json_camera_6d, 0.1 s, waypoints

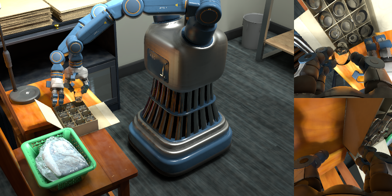R -448 20 1791, -1 99 -10, 42 -9 -90, 60, tips 0 -42 116, 15 41 117, -15 40 117. L -333 -48 1735, -4 87 49, -100 -1 -6, 31, tips 0 27 116, 16 -29 118, -16 -26 117. Camera 1523, 0 -83 -56
{"right": {"position": [-0.448, 0.020, 1.791], "rotation": [0.906, 0.057, 0.419, 0.423, -0.089, -0.902], "gripper": 0.060, "thumb": [0.000, -0.042, 0.116], "index": [0.015, 0.041, 0.117], "middle": [-0.015, 0.040, 0.117]}, "left": {"position": [-0.333, -0.048, 1.735], "rotation": [0.045, 0.492, -0.869, -0.998, -0.013, -0.059], "gripper": 0.031, "thumb": [0.000, 0.027, 0.116], "index": [0.016, -0.029, 0.118], "middle": [-0.016, -0.026, 0.117]}}

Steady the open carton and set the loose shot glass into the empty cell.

{"right": {"position": [-0.448, 0.021, 1.792], "rotation": [0.905, 0.058, 0.422, 0.426, -0.082, -0.901], "gripper": 0.059, "thumb": [0.000, -0.043, 0.116], "index": [0.016, 0.037, 0.117], "middle": [-0.015, 0.041, 0.117]}, "left": {"position": [-0.333, -0.024, 1.750], "rotation": [0.036, 0.493, -0.869, -0.999, -0.016, -0.050], "gripper": 0.016, "thumb": [0.000, 0.019, 0.112], "index": [0.009, -0.019, 0.114], "middle": [-0.011, -0.021, 0.115]}}
